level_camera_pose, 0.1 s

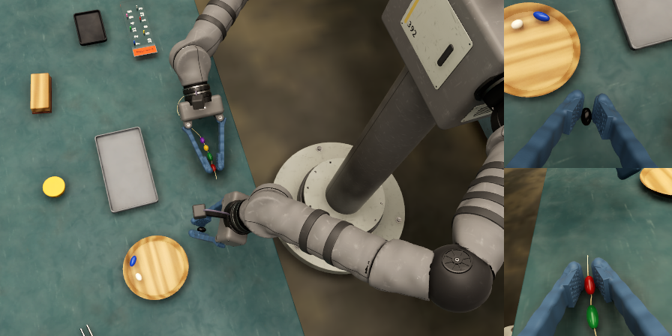R 30 1179 502, 26 49 -83, -95 0 -30, 10. L 0 1134 336, -51 86 11, 15 -4 99, 10. Camera 1203, 9 92 39, 99 -10 0
R508795375526549417405500470010 L500783334449586511515496599010

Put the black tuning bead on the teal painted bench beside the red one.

R508795375526549417405500470007 L503784339451585522535496594008
